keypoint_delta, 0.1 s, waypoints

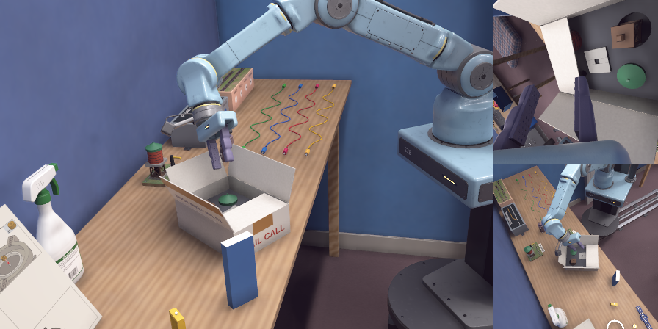R -98 492 1032, 15 78 -60, -55 57 61, 42. Base. Camera 642, -3 44 90, 100 8 0

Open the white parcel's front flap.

R505542464528507519529506520 B500500500
